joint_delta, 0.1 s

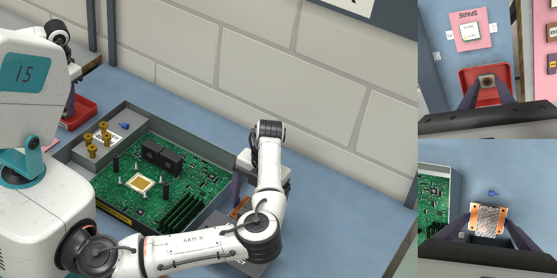R joints 112 52 -107 85 -76 91 -150, 511 -331 32, 0 1 -100, 3 -100 -1, 113. L joints 106 54 -101 87 -81 93 -147, 505 338 19, 0 0 -100, -2 100 0, 45. Torso joints 217. Base. Camera -529 -819 1265, 64 40 -66, 58 -81 7

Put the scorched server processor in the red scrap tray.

R502500501501501502501490 L491503498504495490501490 B500500500
